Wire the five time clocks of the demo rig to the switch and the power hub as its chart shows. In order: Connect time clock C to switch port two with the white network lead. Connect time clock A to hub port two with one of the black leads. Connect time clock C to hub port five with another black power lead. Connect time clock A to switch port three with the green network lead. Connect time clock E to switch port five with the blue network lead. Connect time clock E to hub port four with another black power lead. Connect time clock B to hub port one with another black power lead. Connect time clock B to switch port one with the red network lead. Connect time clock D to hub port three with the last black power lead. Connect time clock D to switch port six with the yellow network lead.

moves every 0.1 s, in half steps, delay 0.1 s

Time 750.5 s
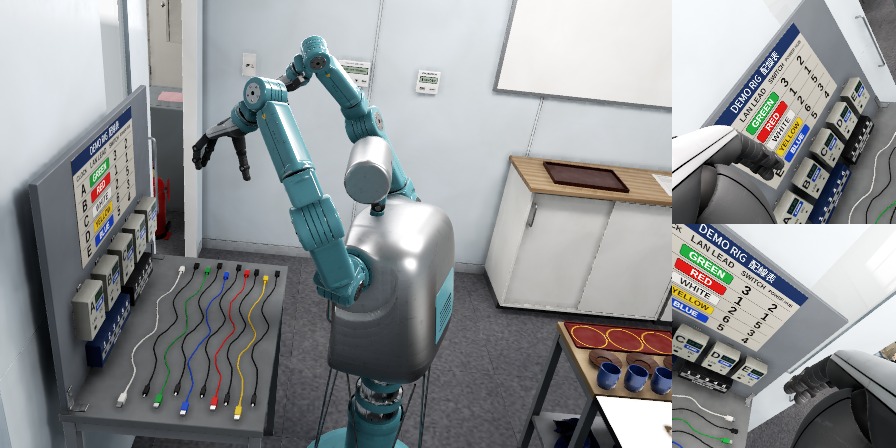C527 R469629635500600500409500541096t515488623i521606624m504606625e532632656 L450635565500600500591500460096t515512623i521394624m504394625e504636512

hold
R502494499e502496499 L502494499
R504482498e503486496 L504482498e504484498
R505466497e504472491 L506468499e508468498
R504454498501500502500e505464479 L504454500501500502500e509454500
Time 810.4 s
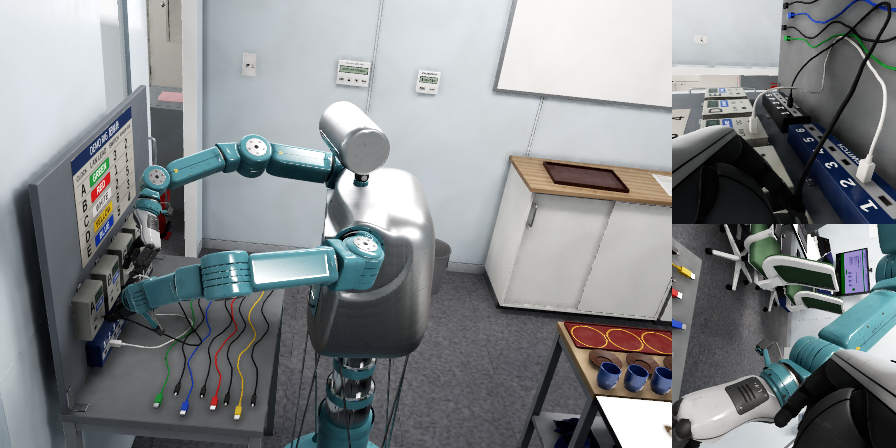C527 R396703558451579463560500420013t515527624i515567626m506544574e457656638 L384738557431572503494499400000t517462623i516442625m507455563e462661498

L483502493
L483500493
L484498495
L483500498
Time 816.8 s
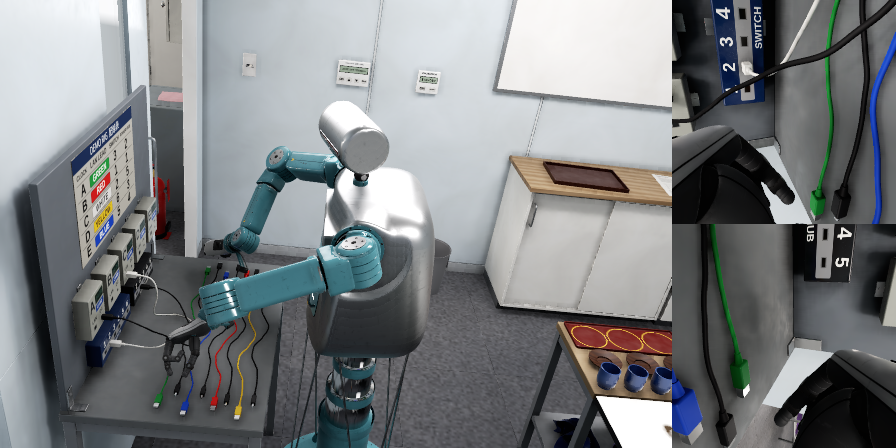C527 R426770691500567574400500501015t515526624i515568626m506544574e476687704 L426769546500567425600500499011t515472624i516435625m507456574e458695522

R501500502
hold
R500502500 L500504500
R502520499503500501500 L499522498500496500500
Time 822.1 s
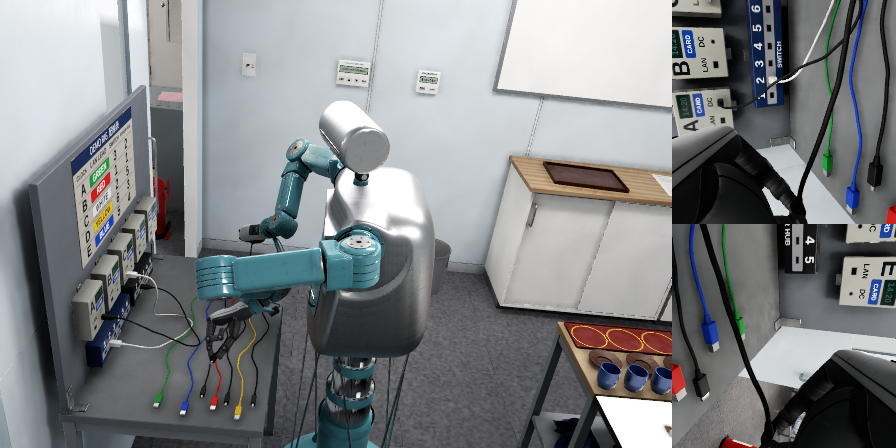C527 R454752690500567575400499500004t515533624i516558626m507545563e491683717 L450752546487567427598500482000t515464624i517442625m507455563e454680521

Rt501509498i502491497 Lt501495499i500505498
Ri501491497
hold
Lt501494498
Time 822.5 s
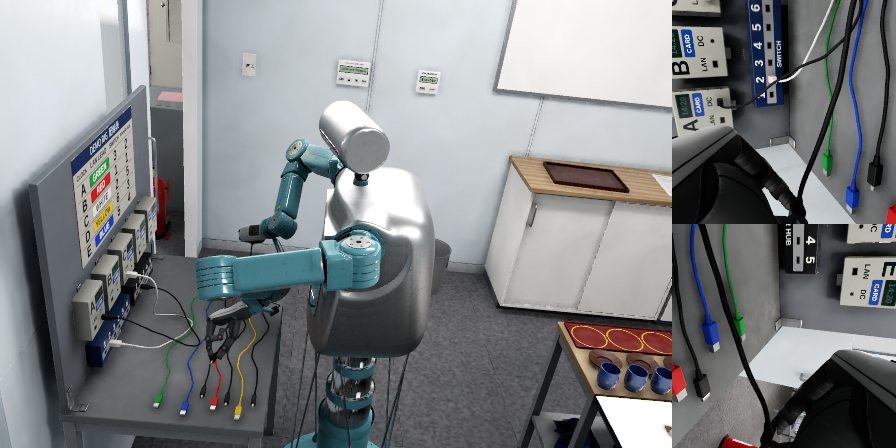C527 R454752690500567575400500500005t515532625i516558626m507545563e490683717 L449752546487567427598500483001t515465624i516442625m507455563e454680522

R490498499500496500500 L495496507500502500500
R466494496500484500500 L483486527500504500500
R442490493500474500500 L468476545500510500500
R424488489500466500500t501511497 L449474560498524501500
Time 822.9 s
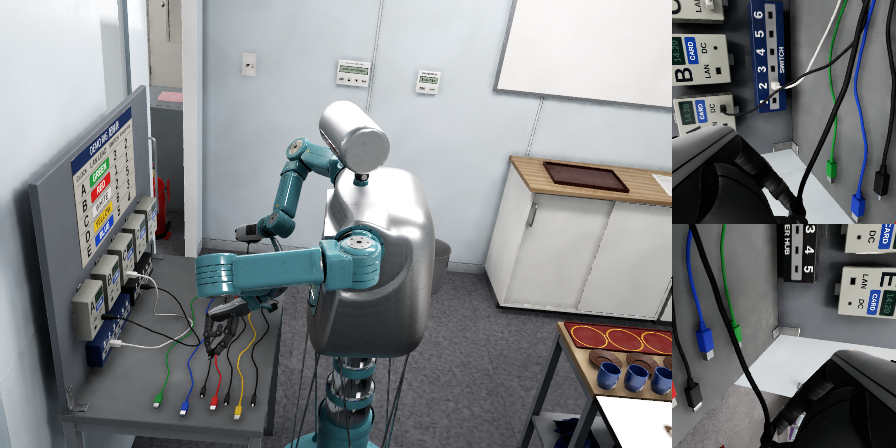C527 R449751690495566575400500493005t515532625i516558626m507545563e491682717 L447750550486567427598500480001t515465624i516442625m507455563e454679523

R417488486500462500500t502512496i502489496 L436476567498534501500
R418486483498460501500t501514495i502487495 L434478568498538501500t501493498i501507498
R420484480498460501500t502515495i503485495 L436478567498540501500t501492497i501508497e499476510
R424484478500460500500t502517495i503483494 L438480570498540501500t501490497i501510497e500500491
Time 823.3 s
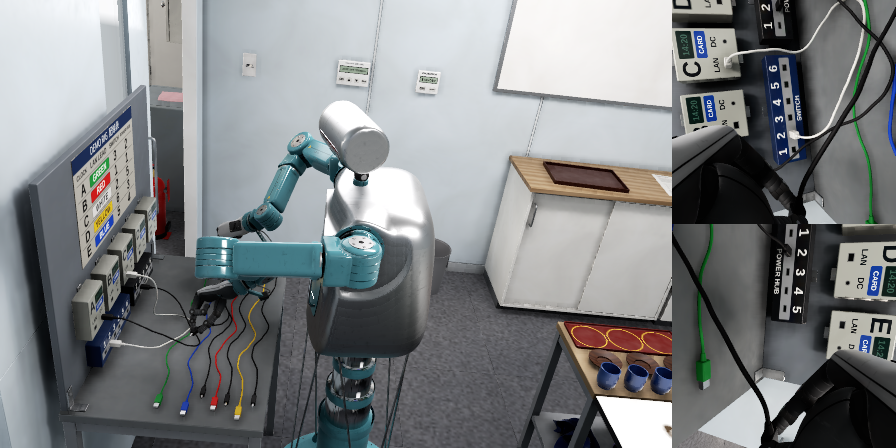C527 R431749686475566570406500466004t515533624i516558626m507545563e491678718 L433745564468566432591500457001t515465624i516442625m507455563e453672529

R427486476500460500500t502518494i503481493 L440480569499540503500t502488496i502512496e502520483
R432488476498460501500 L443480567499540503500t501487496i502513495e503528480
R435486474498460501500 L447480570499540503500t502485495i503515494e501514490
R440486474497458499500 L451480573499540503500
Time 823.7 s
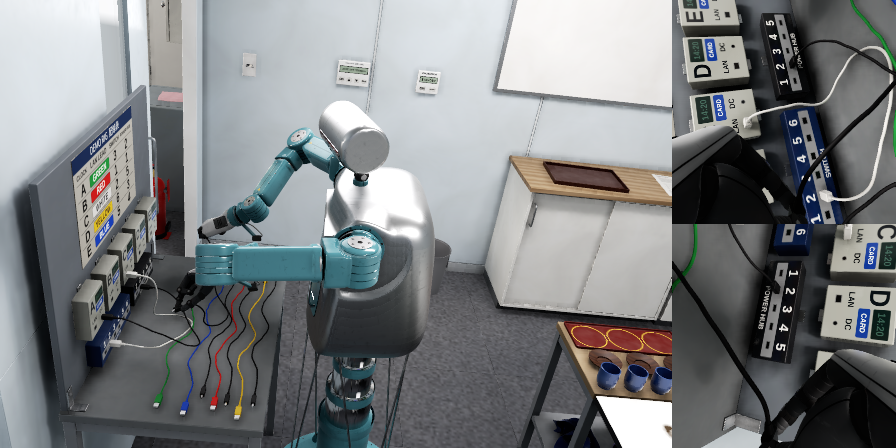C527 R415746681456566560419500441004t515533624i516558626m507545563e491675718 L420740580449564443575500433000t515464624i516442625m507455563e453674527

R444488473497458499500 L454478573499540503500
R447492474500460500500 L458480573501540502500
R452498474500462500500 L462480573501540502500e499480514
R456504474498460501500 L465480574499540503500e499478519
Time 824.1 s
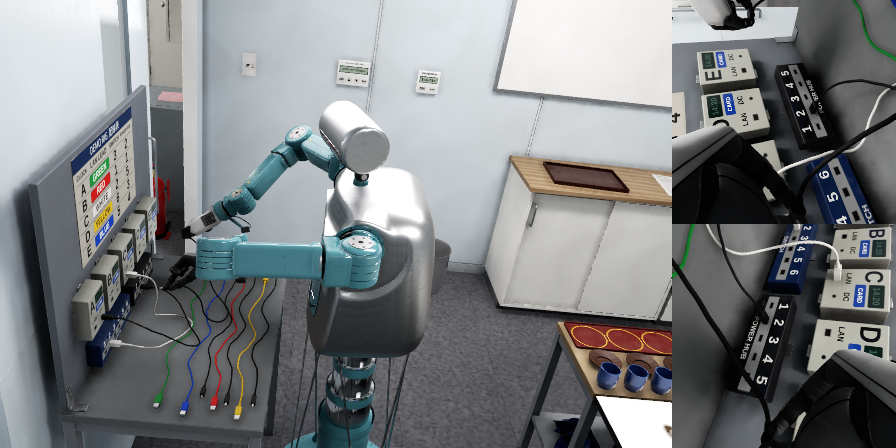C527 R403743675440567545440501420004t515533624i516558626m507545563e489672717 L410736596434563459553500415000t516464624i517442625m507455563e453672530

R461514475498460501500 L470482574499540503500e500484516
R469526473500460500500 L474484573501540502500e500488516
R479536470500460500500t501513496i502486495 L475484571501540502500e501490518
R493546467499460498500t501508498i502491497 L478488569501540502500e501492522
